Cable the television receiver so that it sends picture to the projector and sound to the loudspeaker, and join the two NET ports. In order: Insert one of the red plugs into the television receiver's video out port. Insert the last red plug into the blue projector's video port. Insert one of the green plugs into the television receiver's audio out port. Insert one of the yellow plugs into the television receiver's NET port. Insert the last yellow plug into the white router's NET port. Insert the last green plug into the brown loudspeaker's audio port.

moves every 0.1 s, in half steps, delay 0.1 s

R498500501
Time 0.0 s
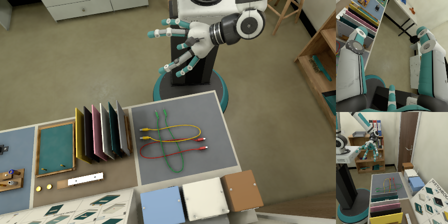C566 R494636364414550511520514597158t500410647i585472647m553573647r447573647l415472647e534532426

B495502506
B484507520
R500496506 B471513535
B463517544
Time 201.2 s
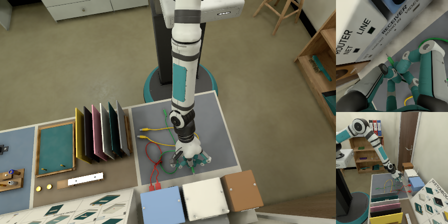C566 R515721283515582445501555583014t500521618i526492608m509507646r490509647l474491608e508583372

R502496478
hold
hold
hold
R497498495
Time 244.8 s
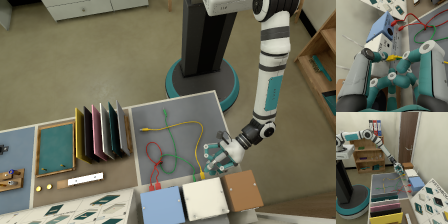C566 R530708280427542446542590513030t500471647i526492608m512516647r488517646l520506593e568602381

R493488502506500464500
R493490502504502464500
R493490502503502466500
R493490502505500466500
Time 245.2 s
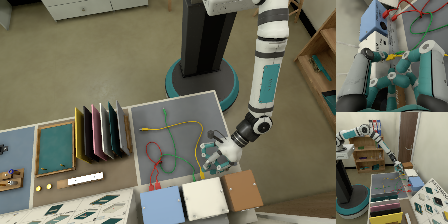C566 R529707281441562448564575515030t500471647i526492608m512516647r488517646l520506593e562592384

R491490502506500464500
R489492501504500464500
R487494501503500466500
R488496499505500468500
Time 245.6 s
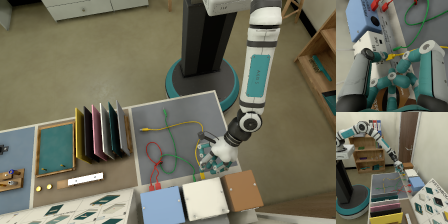C566 R528706281459577451582555518030t500471647i526492608m512516647r488517646l520506593e555587386

R488496497504500472500
R490498499503500474500
R491496502503500476500
R491496502503500476500
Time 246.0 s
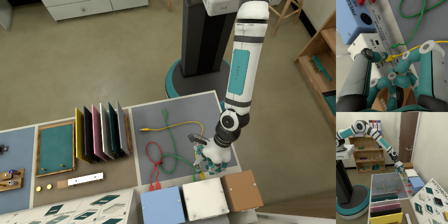C566 R526705280476585453591536519030t500471647i526492608m512516647r488517646l520506593e549586387

R492498500503500476500
R494498498503500476500
R492498500503500474500
R490496499504500472500
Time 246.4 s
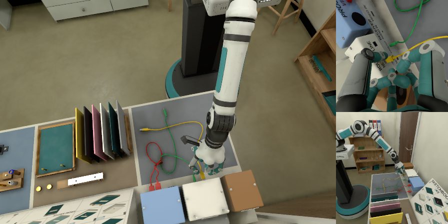C566 R525705279490588454596521519030t500471647i526492608m512516647r488517646l520506593e545587387

R492496500503500474500
R496496499501500480500
R498498499501500488500
hold
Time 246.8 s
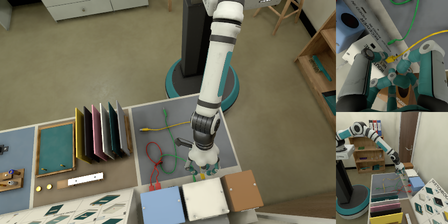C566 R524705279507590456598501519030t500471647i526492608m512516647r488517646l520506593e539590387

hold
hold
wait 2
R501496502
hold
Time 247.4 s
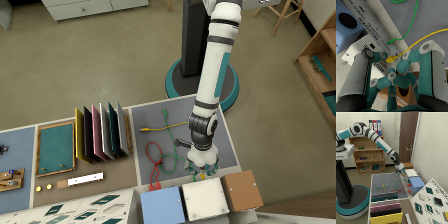C566 R524705279508590457598500519030t500471647i526492608m512516647r488517646l520506593e539590387

hold
R501498502
hold
R499500502
R499510498498496499500
R498522491498494499500
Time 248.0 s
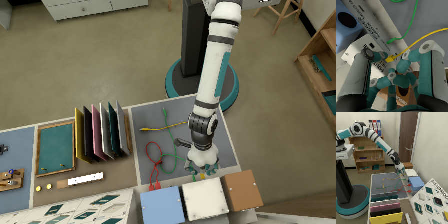C566 R524706278509590456598500520030t500471647i526492608m512516647r488517646l520506593e539591387

R501524490500496500500
R502518494
R501508498500498500500
hold
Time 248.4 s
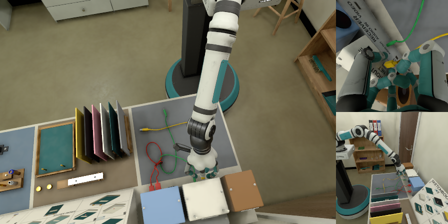C566 R524710276510590457598500522030t500471647i526492608m512516647r488517646l520506593e538596385

hold
hold
Rt500509503m495494499r504494500
Rt500511501
Rt500513499m495493499r505494499
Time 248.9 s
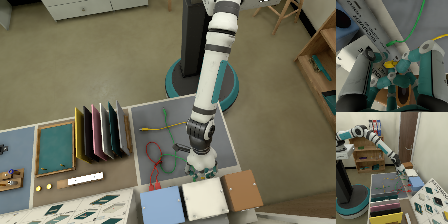C566 R524710276510590457597500522024t500475649i526492608m510514647r489515647l520506593e538596385

Rt500519494m494492497r506492497
Rt500519493m494491496r506491496
Rt500519492m493490495r506491496
Rt500521489m493489494r507489494
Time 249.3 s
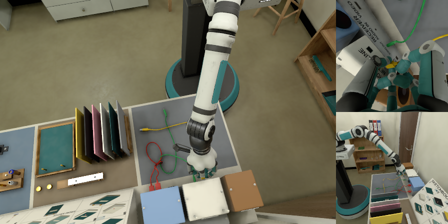C566 R523710277510590457598500522011t500487648i526492608m507512647r493511647l520506593e538596385

Rt500521488
Rm494488493
Rt500520489
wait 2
R499498510
R499500518
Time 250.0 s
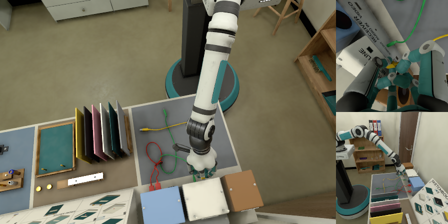C566 R523710277510590457598500522011t500488649i526492608m506512648r493512648l520506593e538595385

R502510523
R506520522502496499500
R516540517505494497500
R523558513505494497500
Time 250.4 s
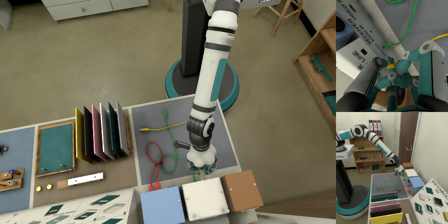C566 R524714281511590458597499524011t500488649i526492608m506513648r493512648l520506593e538596385

R524552503505494497500
R518534495505496497500
R509516496
hold
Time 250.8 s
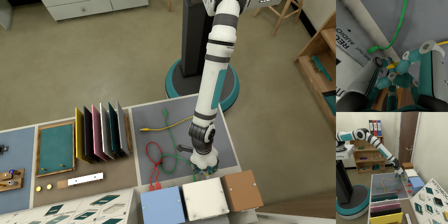C566 R529724281514592462596496527011t500488649i526492608m506513648r493512648l520506593e539604383

hold
hold
R499498498496502499500
R497496495494502498500
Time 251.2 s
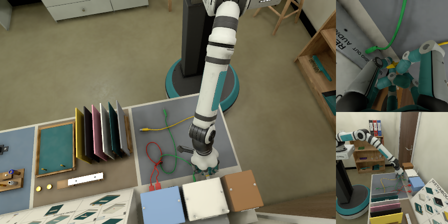C566 R529724281514591462596496527011t500488649i526492608m506513648r493512648l520506593e539603383

R497496495
R497496495
R501498498
R502496499
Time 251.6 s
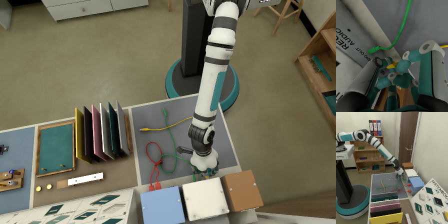C566 R529724279515590460596496526011t500488649i526492608m506513648r493512648l520506593e538604382

hold
R504498499
R504500499498500499500
hold
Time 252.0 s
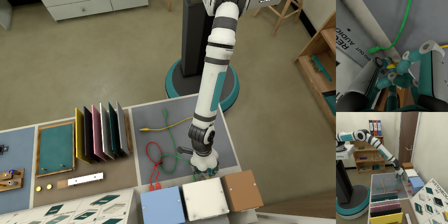C566 R529724279515590460596496526011t500488649i526492608m506513648r493513648l520506593e539604382

R499500502
R498498501
R496498501502500494500
R496496501503500490500
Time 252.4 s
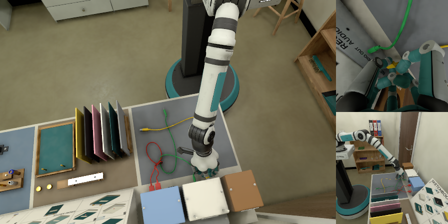C566 R529724279515590459596496526011t500488649i526492608m506513648r493513648l520506593e538605382

R499496502501500498500
R503496503498500508500
R506496502496500513500
R504498501497500512500
